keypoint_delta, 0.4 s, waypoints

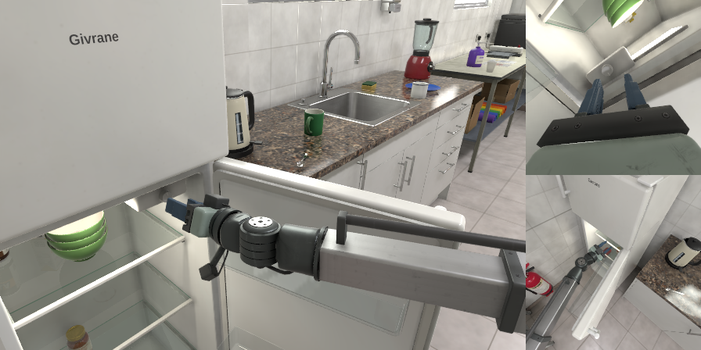R -164 386 634, -73 10 67, -65 -41 -64, 39. Camera 1316, 0 45 90, 100 0 0

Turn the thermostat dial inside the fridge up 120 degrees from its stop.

R456512559502499502502499502
